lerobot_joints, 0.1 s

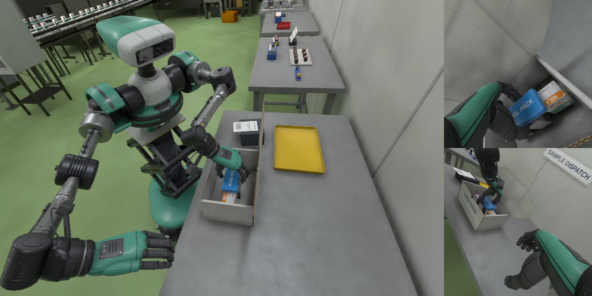R joints 89 44 -26 41 89 -99 -66, 633 -407 189, 9 19 -98, 48 85 21, 69, tips 15 5 125, 21 89 125, 4 89 125, -12 90 122, -27 91 109. L joints 112 -5 -97 65 65 -101 94, 586 -63 107, -9 14 -99, -86 -51 0, 62, tips 15 -8 124, 24 -85 126, 6 -85 126, -10 -40 65, -22 -40 58. Torso joints 166. Base. Camera 906 -404 684, -53 51 -68, 74 67 -8
{"right_j1.pos": 89.2, "right_j2.pos": 44.4, "right_j3.pos": -26.4, "right_j4.pos": 41.4, "right_j5.pos": 88.5, "right_j6.pos": -99.0, "right_j7.pos": -65.8, "right_grip.pos": 72, "right_thumb_x.pos": 15.1, "right_thumb_y.pos": 4.8, "right_thumb_z.pos": 124.8, "right_index_x.pos": 21.0, "right_index_y.pos": 89.4, "right_index_z.pos": 125.2, "right_middle_x.pos": 4.1, "right_middle_y.pos": 88.8, "right_middle_z.pos": 125.3, "right_ring_x.pos": -12.4, "right_ring_y.pos": 90.0, "right_ring_z.pos": 121.7, "right_little_x.pos": -27.2, "right_little_y.pos": 90.6, "right_little_z.pos": 108.7, "left_j1.pos": 111.6, "left_j2.pos": -5.3, "left_j3.pos": -96.7, "left_j4.pos": 64.5, "left_j5.pos": 65.3, "left_j6.pos": -100.9, "left_j7.pos": 93.7, "left_grip.pos": 64, "left_thumb_x.pos": 15.0, "left_thumb_y.pos": -8.3, "left_thumb_z.pos": 124.5, "left_index_x.pos": 23.8, "left_index_y.pos": -84.7, "left_index_z.pos": 125.7, "left_middle_x.pos": 6.5, "left_middle_y.pos": -85.2, "left_middle_z.pos": 125.7, "left_ring_x.pos": -10.2, "left_ring_y.pos": -40.5, "left_ring_z.pos": 64.6, "left_little_x.pos": -21.9, "left_little_y.pos": -39.5, "left_little_z.pos": 57.8, "t1.pos": 165.7, "forward.pos": 0.0, "left.pos": 0.0, "turn_left.pos": 0.0}

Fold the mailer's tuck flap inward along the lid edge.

{"right_j1.pos": 84.7, "right_j2.pos": 46.6, "right_j3.pos": -23.6, "right_j4.pos": 49.6, "right_j5.pos": 90.8, "right_j6.pos": -96.5, "right_j7.pos": -60.4, "right_grip.pos": 77, "right_thumb_x.pos": 15.1, "right_thumb_y.pos": 2.4, "right_thumb_z.pos": 124.8, "right_index_x.pos": 21.0, "right_index_y.pos": 91.3, "right_index_z.pos": 125.9, "right_middle_x.pos": 4.1, "right_middle_y.pos": 91.1, "right_middle_z.pos": 125.3, "right_ring_x.pos": -12.4, "right_ring_y.pos": 92.3, "right_ring_z.pos": 121.7, "right_little_x.pos": -28.0, "right_little_y.pos": 93.5, "right_little_z.pos": 108.1, "left_j1.pos": 112.9, "left_j2.pos": -5.5, "left_j3.pos": -95.5, "left_j4.pos": 64.1, "left_j5.pos": 65.8, "left_j6.pos": -102.1, "left_j7.pos": 92.7, "left_grip.pos": 70, "left_thumb_x.pos": 15.0, "left_thumb_y.pos": -6.3, "left_thumb_z.pos": 124.5, "left_index_x.pos": 23.8, "left_index_y.pos": -87.8, "left_index_z.pos": 125.7, "left_middle_x.pos": 6.5, "left_middle_y.pos": -87.2, "left_middle_z.pos": 125.8, "left_ring_x.pos": -10.2, "left_ring_y.pos": -40.5, "left_ring_z.pos": 65.6, "left_little_x.pos": -21.6, "left_little_y.pos": -39.5, "left_little_z.pos": 58.2, "t1.pos": 165.8, "forward.pos": 0.1, "left.pos": 0.0, "turn_left.pos": 0.0}
